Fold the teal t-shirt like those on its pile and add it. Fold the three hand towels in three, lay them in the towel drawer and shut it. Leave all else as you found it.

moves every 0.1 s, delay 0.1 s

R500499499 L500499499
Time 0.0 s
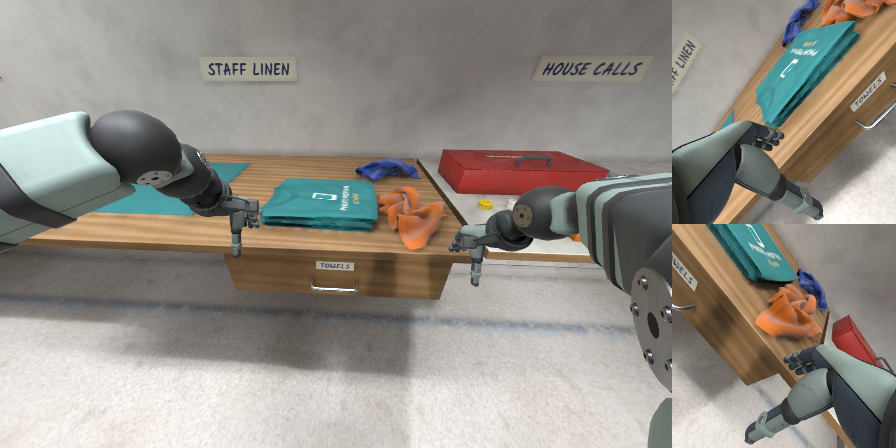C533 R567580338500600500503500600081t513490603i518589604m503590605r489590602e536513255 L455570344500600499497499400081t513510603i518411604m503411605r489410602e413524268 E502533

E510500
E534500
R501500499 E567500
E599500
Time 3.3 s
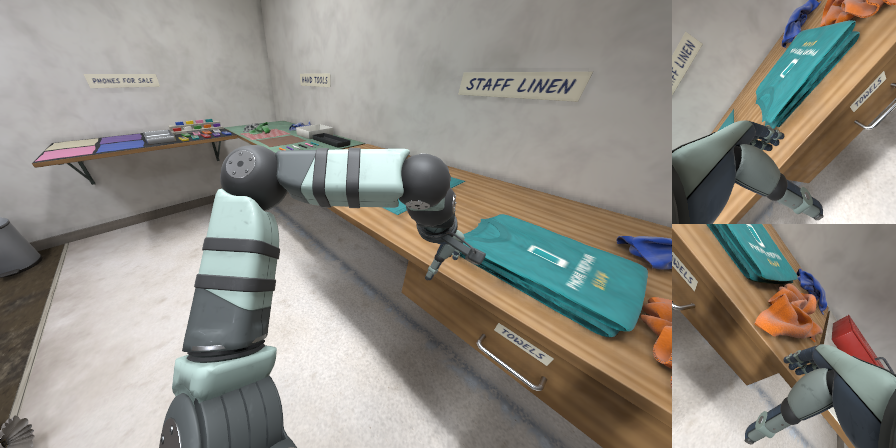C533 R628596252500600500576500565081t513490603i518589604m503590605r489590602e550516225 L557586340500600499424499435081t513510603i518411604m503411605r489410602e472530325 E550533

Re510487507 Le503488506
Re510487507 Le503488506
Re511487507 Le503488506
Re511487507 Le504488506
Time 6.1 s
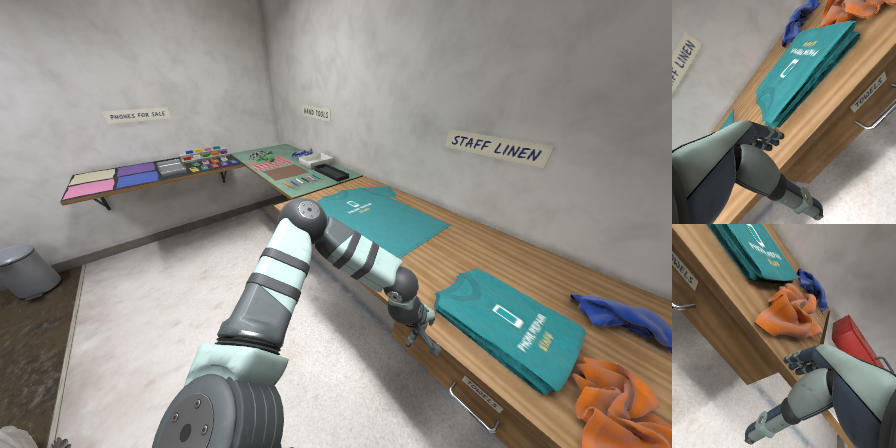C533 R627659252500600500576500565081t513490603i518589604m503590605r489590602e581550242 L557649339499600499424499435081t513510603i518411604m503411605r489410602e485558339 E550533

Re506498502 Le505495501
Re505498501 Le504496501
Re504499501 Le504496501
Re503499501 Le504496501
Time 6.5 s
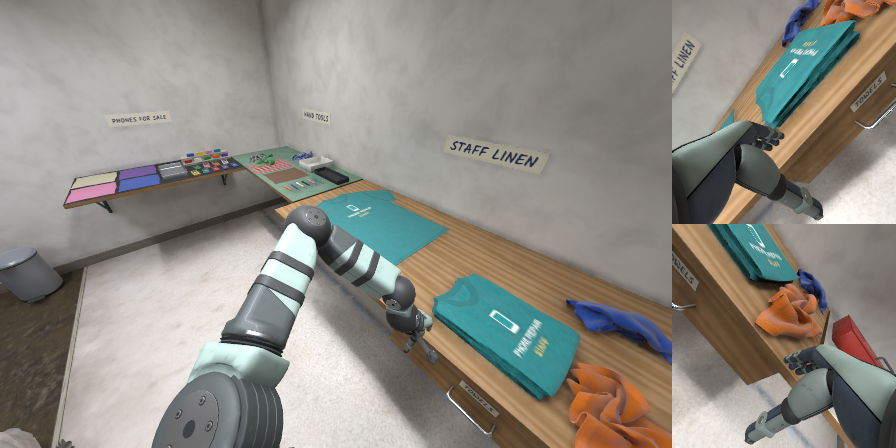C533 R627665252500600500576500565081t513490603i518589604m503590605r489590602e583554242 L557654339499600499424499435081t513510603i518411604m503411605r489410602e486562340 E550533

Re503499501 Le503497501
hold
Re502499501 Le502498500
hold
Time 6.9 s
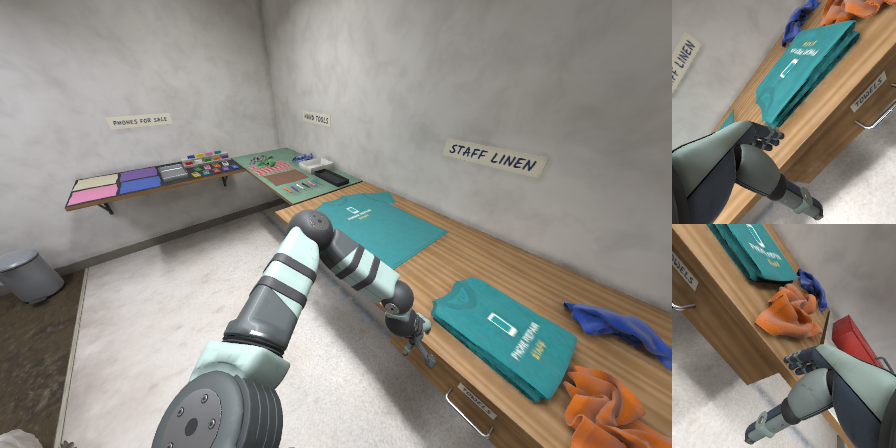C533 R627668252500600500576500565081t513490603i518589604m503590605r489590602e584557242 L557658339499600499424499435081t513510603i518411604m503411605r489410602e487564340 E550533

R500498499
hold
hold
hold
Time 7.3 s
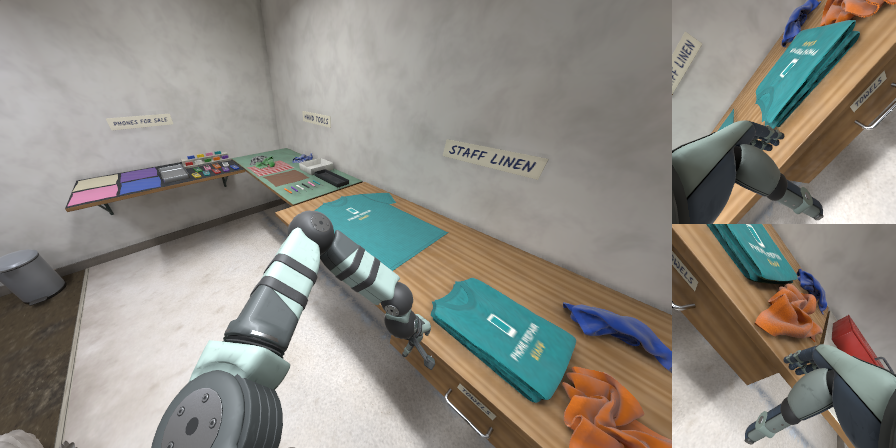C533 R627669252500600500576500565081t513490603i518589604m503590605r489590602e584558242 L557659339499600499424499435081t513510603i518411604m503411605r489410602e487565340 E550533

E495502
E475507
E443517
E409527
E382535
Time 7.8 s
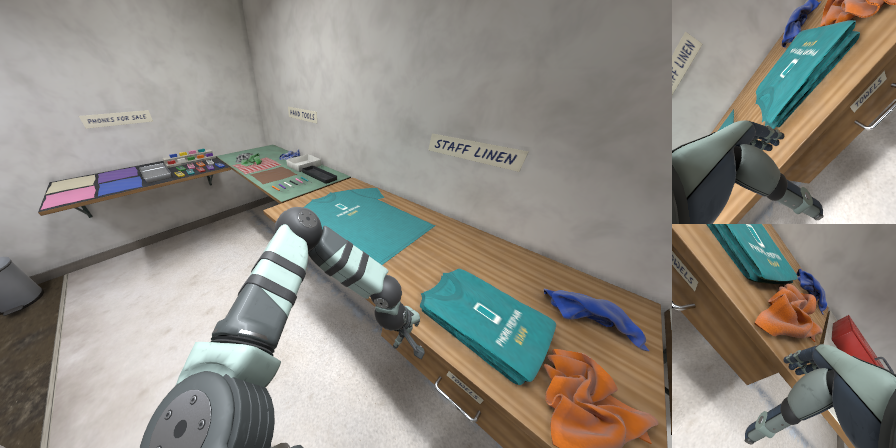C535 R625669263500600500570500571081t513490603i518589604m503590605r489590602e582557250 L546658344500600499430499429081t513510603i518411604m503411605r489410602e477564339 E545535

E369539
E373538
E392533
E424523
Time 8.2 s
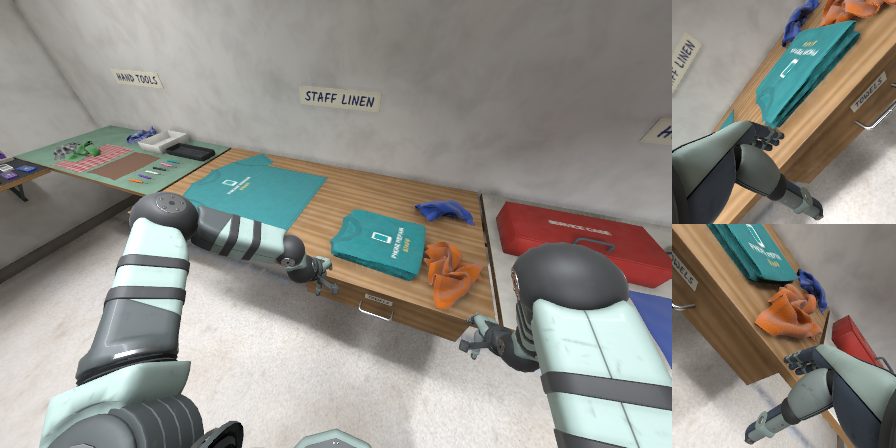C545 R584665327500600500519500598081t513490603i518589604m503590605r489590602e556554293 L475655352500600499481499402081t513510603i518411604m503411605r489410602e420560309 E512545

hold
hold
L500499499
hold
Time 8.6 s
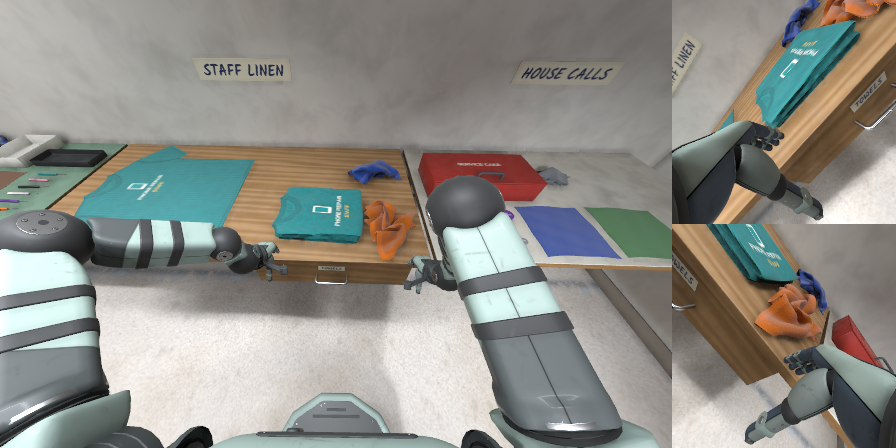C548 R563663342500600500500500600081t513490603i518589604m503590605r489590602e543552303 L451653345500600499500499400081t513510603i518411604m503411605r489410602e406559292 E500548

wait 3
E493499
E473495
E442489
E409482
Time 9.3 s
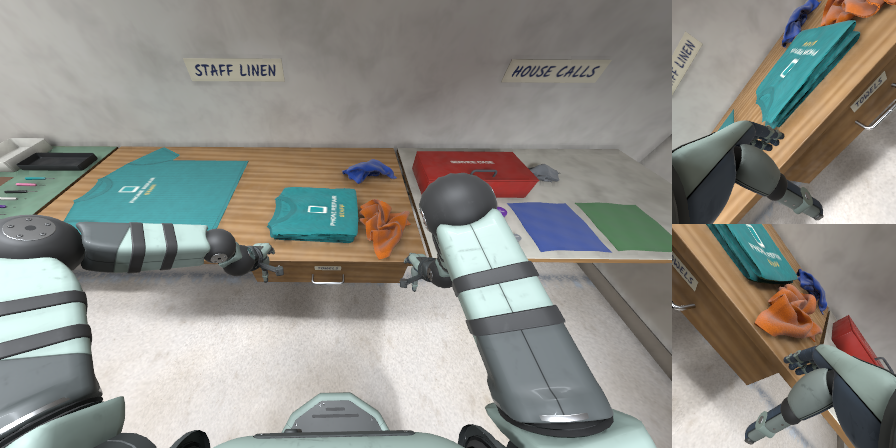C548 R559664345500600500496500600081t513490603i518589604m503590605r489590602e540552305 L447653343500600499504499400081t513510603i518411604m503411605r489410602e403559289 E498548

E380477
E360473
E351472
E355472
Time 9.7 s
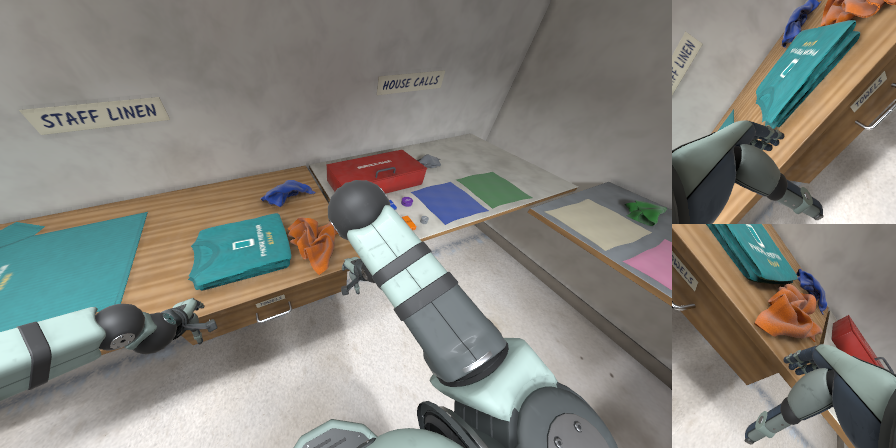C543 R503665357500600500453500588081t513490603i518589604m503590605r489590602e503554313 L403655307501600499547499412081t513510603i518411604m503411605r489410602e387561239 E472543

E371475
E398480
E432487
hold
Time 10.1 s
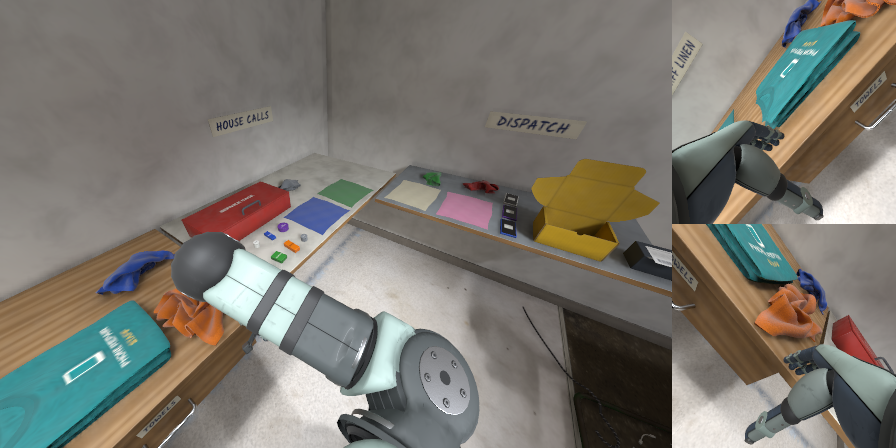C536 R428668333500600500410500544081t513490603i518589604m503590605r489590602e454557297 L376658234501600500590499456081t513510603i518411604m503411605r489410602e402563170 E437536

hold
hold
hold
hold
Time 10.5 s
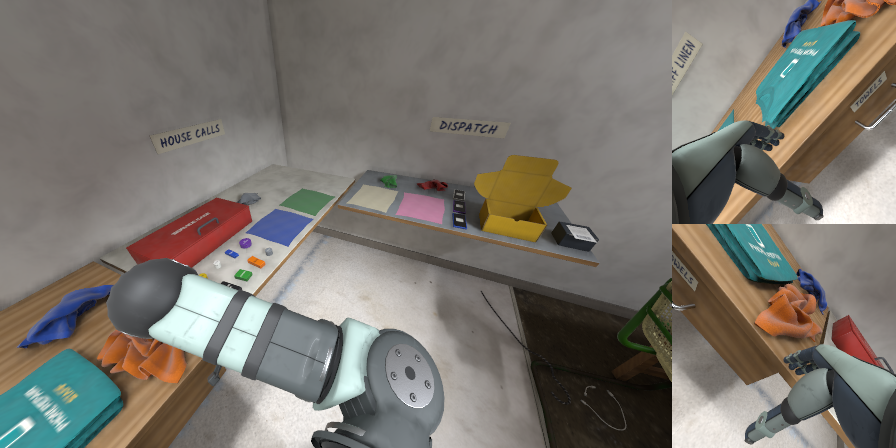C535 R419668327500600500407500537081t513490603i518589604m503590605r489590602e448557293 L376658223501600500593499463081t513510603i518411604m503411605r489410602e408564162 E432535

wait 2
E509503
E530509
E562518
E595528
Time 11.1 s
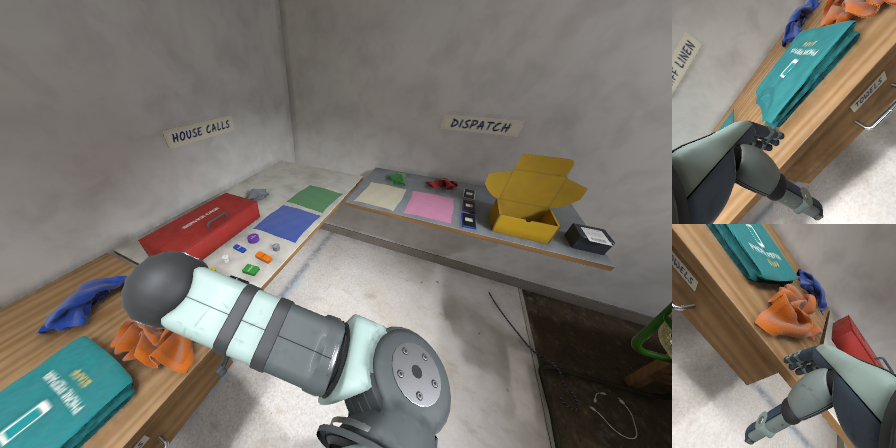C536 R426668332500600500410500543081t513490603i518589604m503590605r489590602e453557297 L376658232501600500590499457081t513510603i518411604m503411605r489410602e403563168 E436536

E623536
E641541
E648544
E644542
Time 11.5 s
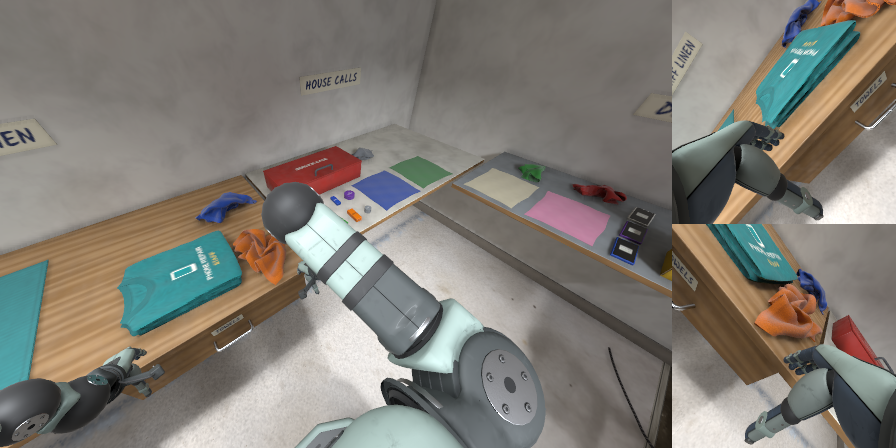C545 R488665357500600500443500582081t513490603i518589604m503590605r489590602e493553313 L394654295501600499557499418081t513510603i518411604m503411605r489410602e387560226 E465545

E627537
E599529
E564519
hold
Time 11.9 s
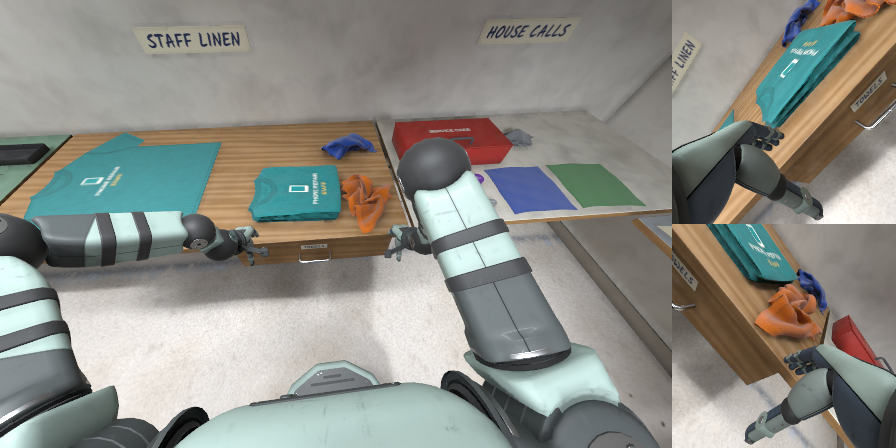C554 R558661347500600500495500600081t513490603i518589604m503590605r489590602e539550307 L445651344500600499505499400081t513510603i518411604m503411605r489410602e403557289 E497554

hold
hold
hold
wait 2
R506489496t500501500i500499500m500499500r500499500e510489499 L491492495t500499500i500501500m500501500r500501500
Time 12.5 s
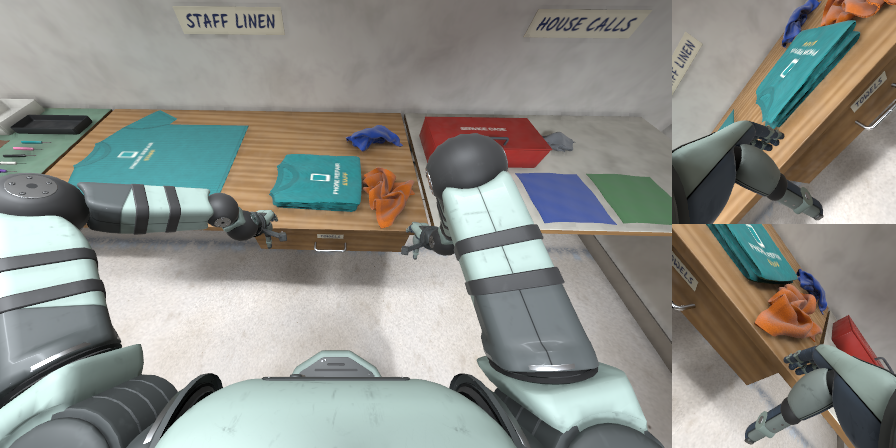C555 R563661344500600500500500600081t513490603i518589604m503590605r489590602e543550305 L451651346500600499500499400081t513510603i518411604m503411605r489410602e406556294 E500555

R512479493t500503501i500498501r500496500e519478496 L481485491t500497501i500502501r500504500
R514475491t500513503i500493502m500496500e518477494 L478482489t500487503i500507502m500504500r500504500
R513476490t500504501i500496501m500497500r500498500 L477484489t500496501i500504501m500503500r500502500
R514475492t500502500i500497500m500495500r500497500 L477484490t500498500i500503500m500505500r500503500
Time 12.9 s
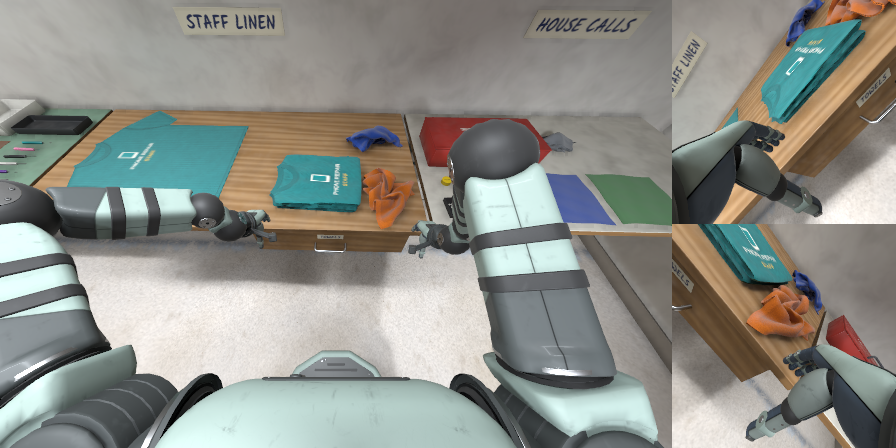C555 R567655342500600501500499600081t513494604i518586605m503588605r490586602e548543303 L444647344500600499500499400081t513506605i518414605m503412605r490413602e399554288 E500555

R514476493t500503500i500499500m500499500r500495500 L478484491t500496500i500502500m500501500r500505500
R514476493t500499500i500500499m500499500r500499500 L478483491501500500500t500501499i500500499m500501500r500501500
R515476492t500502500i500497500m500497500r500498500 L478483490t500498500i500503500m500504500r500502500
R515475491t500502499i500496500m500495500r500496500 L477483489i500503500m500505500r500504500
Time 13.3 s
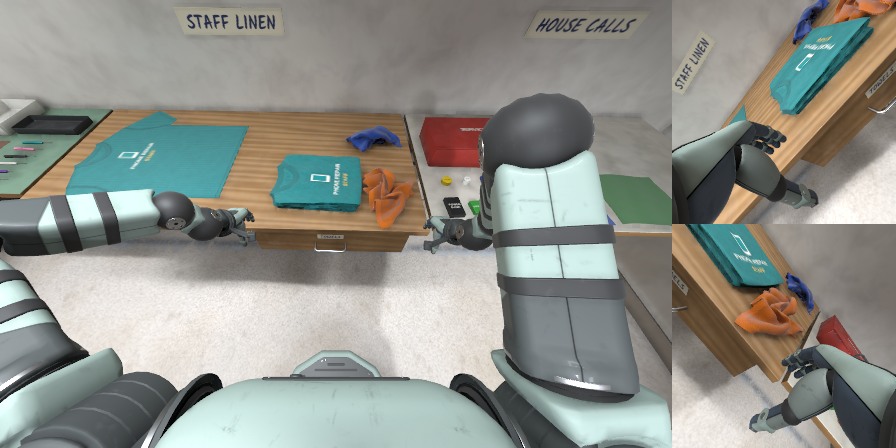C555 R573645339500600500500500600073t513498605i518583606m503585605r490583602e552535299 L435640340501600500500500400072t513501605i518418606m503415605r490417602e390552277 E500555

R514476491t500502499i500495500m500495500 L477483490t500496500i500505500m500505500r500505500
R514476492t500502499i500496500m500495500r500495500 L478483490m500505500r500505500
R514477493t500504500m500498500 L479485491500500501500t500499500i500501500m500501500
R509486495t500514501i500493501m500495500 L487490494t500489500i500506500m500504500
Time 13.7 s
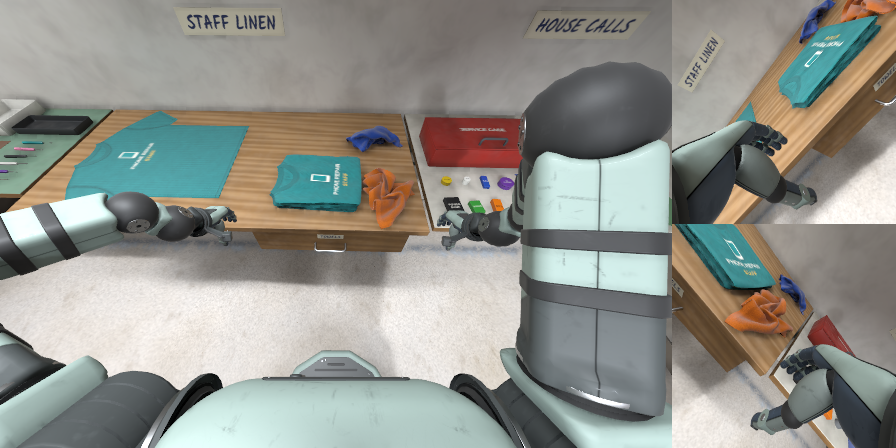C555 R579634336500600501500499600066t513500604i518577605m503579605r490579602e556526294 L425633336501600500500500400064t513499605i518423605m504421605r490422602e383553265 E500555

Rt500502500i500499500m500499500 Lt500501500i500501500m500501500
Rt500498500i500501500m500499500 Lt500493500i500505500m500503500
Lt500504499i500498500m499500500
Lm500499500
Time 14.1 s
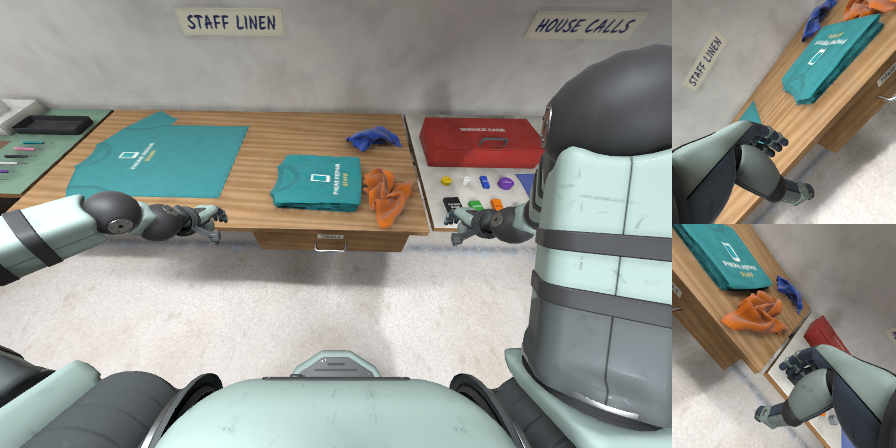C555 R581631335500600500500500600059t513504605i518575606m503576605r490577602e557524292 L421631335500600500500500400056t513494605i518427605m504424605r490423602e381554261 E500555

Li500497500m500499500
R501498497 L501498497t500502500
L501498497
L501498498
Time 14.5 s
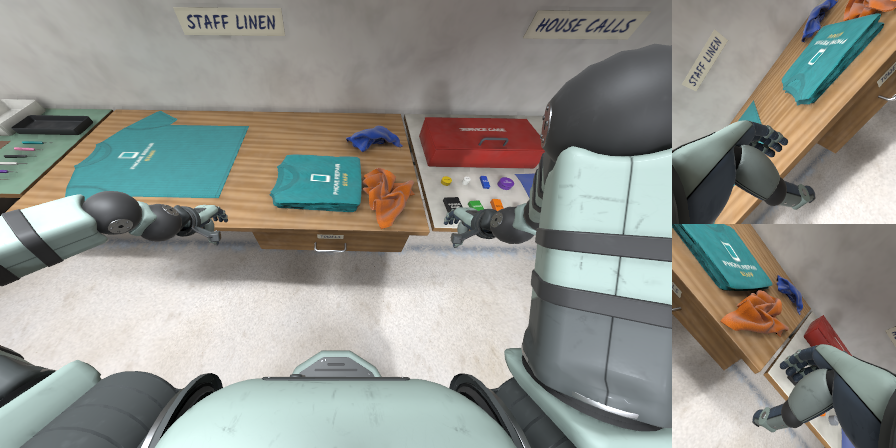C555 R581631335500600500500500600061t513503605i518576606m503576605r490577602e557524292 L421631335500600500500500400061t513498604i518424605m503423605r490423602e381554261 E500555

hold
hold
hold
B501502500
B502506500
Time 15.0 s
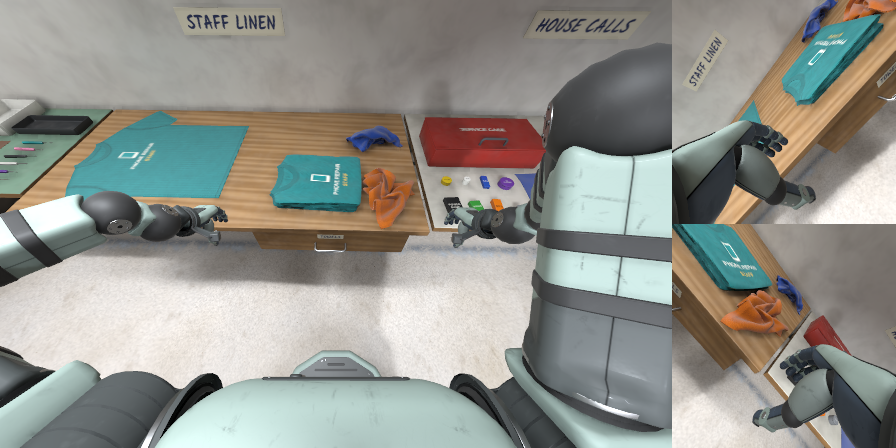C555 R581631335500600500500500600061t513503605i518576606m503576605r490577602e557524292 L421630335500600500500500400062t513498604i518424605m503423605r490423602e381554261 E500555

B504512500
B506517500
B507522500
B509527500
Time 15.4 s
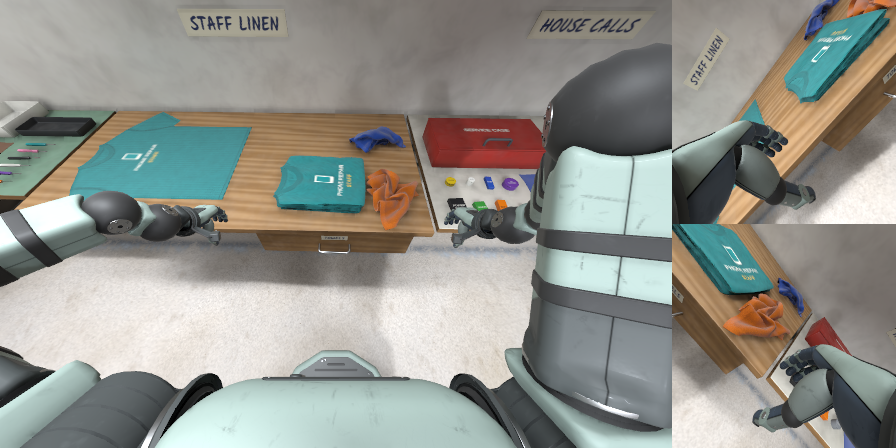C555 R581631335500600500500500600061t513503605i518576606m503576605r490577602e558524292 L421630335500600500500500400062t513498604i518424605m503423605r490423602e381554261 E500555

B510532500
B512536499
B513540499
B514543500
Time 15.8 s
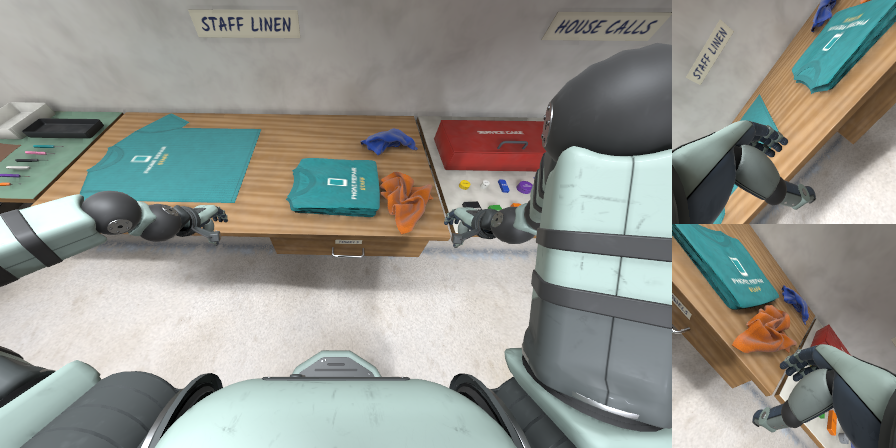C555 R581631335500600500500500600061t513503605i518576606m503576605r490577602e557524292 L421630335500600500500500400062t513498604i518424605m503423605r490423602e380554261 E500555

B516547500
B517552500
B518555499
R499499499 B519558499
